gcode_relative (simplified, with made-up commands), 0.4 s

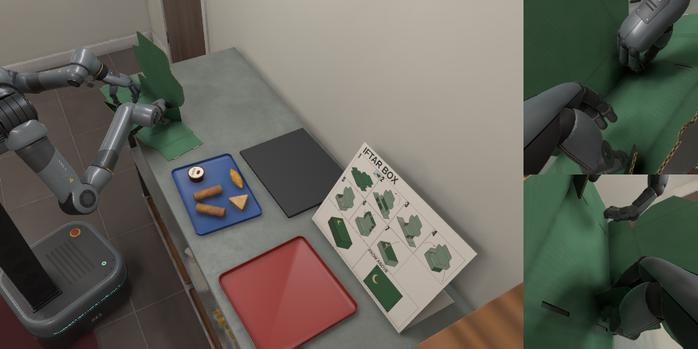R 562 -177 19, 51 -5 -86, 45 87 21, 0, tips 19 44 120, 25 59 124, 6 58 123, -13 56 121. L 497 -11 57, 1 -1 -100, -89 46 -1, 43, tips 17 -17 124, 26 -77 125, 6 -77 125, -15 -77 121. Base. Camera -158 -1345 1128, 50 47 -73, 69 -73 0

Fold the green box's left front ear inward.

T2 G91 G1 X12.0 Y7.9 Z6.2 A0.0 B0.0 C0.0 S44.2
